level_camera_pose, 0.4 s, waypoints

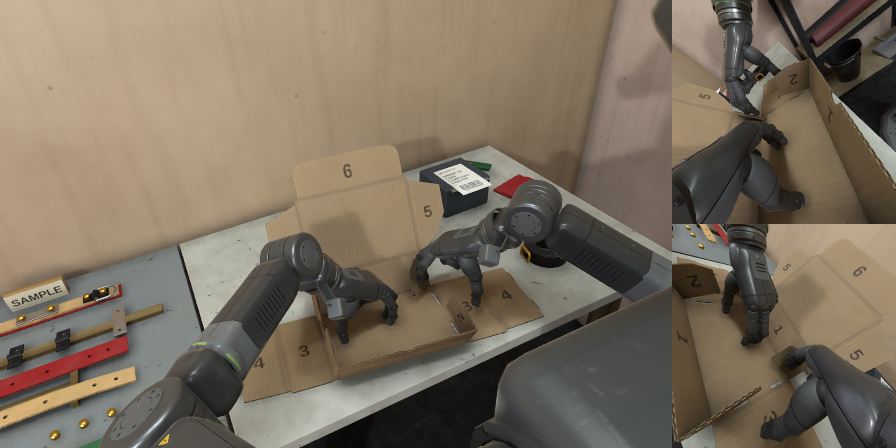R 142 610 635, -6 100 -1, -79 -5 61, 88, tips 16 -5 124, 24 98 125, 6 98 125, -10 40 66, -22 39 60. L -8 641 585, 0 100 1, -88 1 -47, 73, tips 15 -3 124, 24 -91 125, 6 -91 125, -10 -40 66, -22 -40 60. Base. Camera 658, -6 58 81, 100 10 0
R535652409494600499421495561088t500500500i500500500m500500500r500500500l500500500 L498660396500600501412501453073t500500500i500500500m500500500r500500500l500500500 B500500500

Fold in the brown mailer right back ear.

R530657412499599511414493551089i499501500m500501500r499500500 L498664395500600500411500454074t496497500m500492501r500500499
